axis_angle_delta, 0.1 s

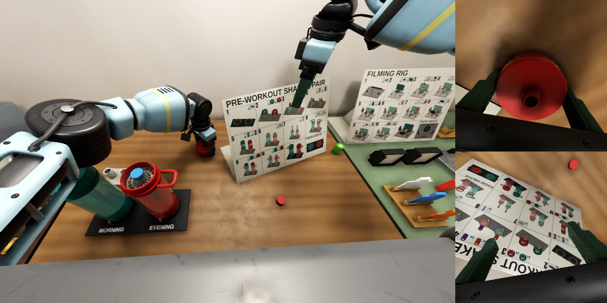R 538 -223 306, 0 0 -100, -82 57 0, 98. L 613 68 18, 0 0 -100, 76 65 0, 85. Base. Camera 176 -4 517, 63 -4 -77, -6 -100 0

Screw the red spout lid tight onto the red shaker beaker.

right position: 0.0 0.0 0.0
left position: 0.0 0.0 1.0; rotation: 0.00 0.00 1.00 0.5; gripper: 7.6
base: 0.0 0.0 0.0
